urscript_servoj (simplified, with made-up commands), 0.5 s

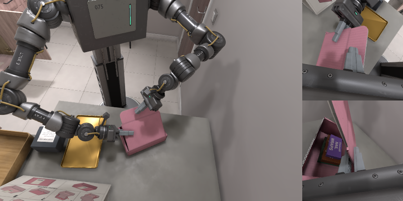R joints 49 45 -89 94 -1 15 2, 531 -110 131, 34 90 -29, 69 -2 73, 8. L joints 76 20 -88 100 -50 0 70, 483 -49 223, -5 -66 -75, -100 7 0, 0. Torso joints 865. Base. Camera 832 -240 874, -47 35 -81, 49 87 9
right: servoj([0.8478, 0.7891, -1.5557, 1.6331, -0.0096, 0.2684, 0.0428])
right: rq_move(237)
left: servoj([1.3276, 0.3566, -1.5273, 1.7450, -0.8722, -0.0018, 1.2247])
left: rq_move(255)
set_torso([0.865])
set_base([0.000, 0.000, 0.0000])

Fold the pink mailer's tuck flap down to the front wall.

right: servoj([0.8508, 0.7886, -1.5539, 1.6306, -0.0157, 0.2738, 0.0531])
right: rq_move(255)
left: servoj([1.2328, 0.3739, -1.5887, 1.8910, -0.7541, -0.2855, 1.1277])
set_base([0.000, 0.000, 0.0001])
